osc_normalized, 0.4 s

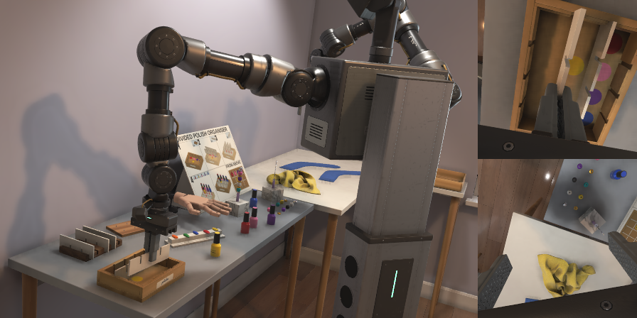R 516 -82 387, 0 0 -100, 26 97 0, 110. L -9 641 75, -4 4 -100, 75 66 0, 3. Base. Camera -1186 908 628, 90 -37 -23, -35 -93 10

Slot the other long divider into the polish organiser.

[0.000, 0.000, 0.000, 0.000, 0.000, 0.000, -1.00, 0.011, -0.010, -0.034, 0.000, 0.000, 0.000, 0.99, 0.000, 0.000, 0.000]
